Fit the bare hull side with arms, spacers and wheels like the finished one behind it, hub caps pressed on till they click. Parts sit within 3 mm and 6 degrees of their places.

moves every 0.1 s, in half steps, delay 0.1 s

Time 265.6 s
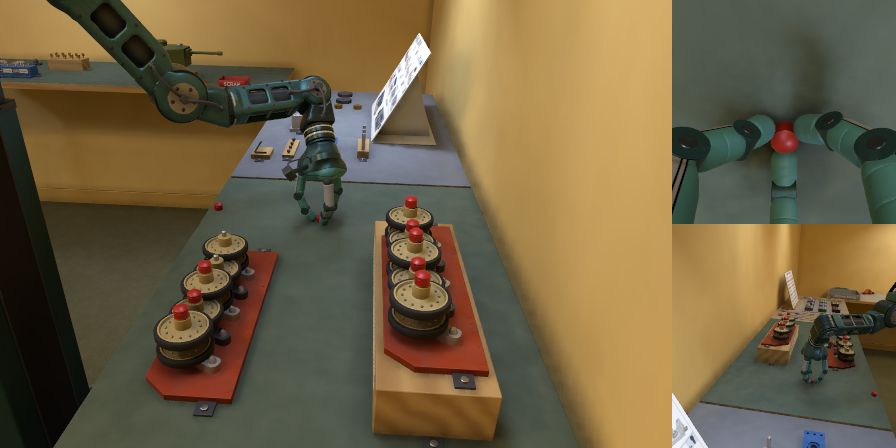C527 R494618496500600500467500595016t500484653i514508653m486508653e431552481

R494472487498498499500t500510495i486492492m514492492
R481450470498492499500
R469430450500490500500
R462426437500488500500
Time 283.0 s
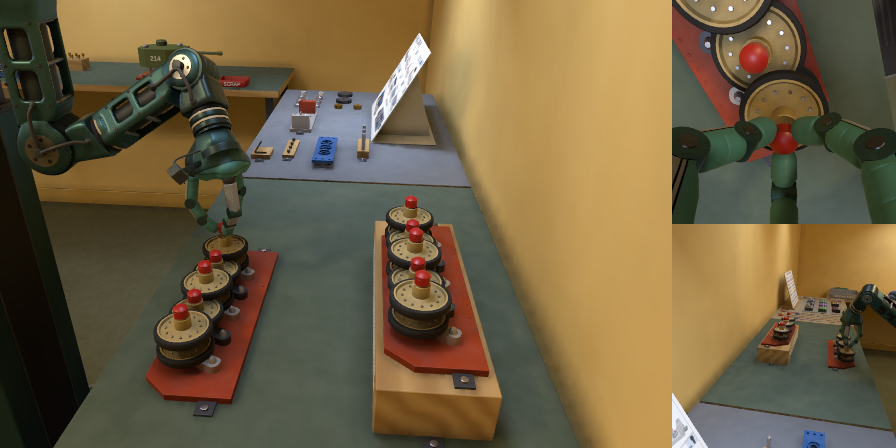C527 R455597443500600500444500583014t500485652i513507652m486508651e385568457

R500508500
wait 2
Rt500505498i494496497m506496497
Rt500501500i499500500m501500500
Rt500499500i501500500m499500500
Rt500498500i501501500m499501500
Rt500498500i502501500m498501500
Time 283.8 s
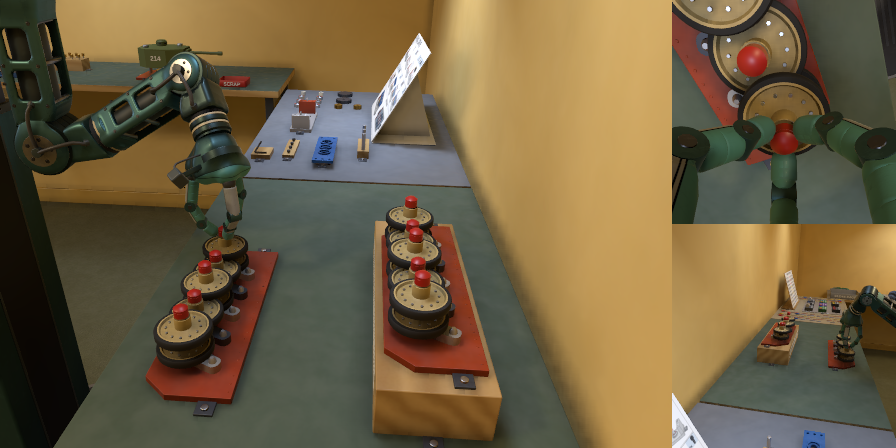C527 R455598443500600500444500583018t500483652i515508652m484509652e385568457

Rt500498500
hold
Rt500498500i502501500
R500492500t500498500
R502482501i502501500m499501500
R502482501t500504500i496498500m503498500
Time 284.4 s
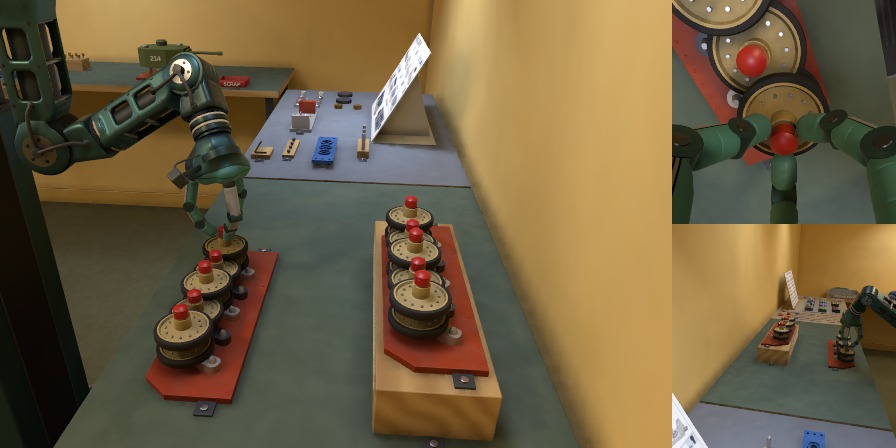C527 R455597443500600500444500583023t500480652i517510652m483510652e386568457

hold
Rt500504500
Rt500504500i496498500m504498500
Rt500504500i496498500
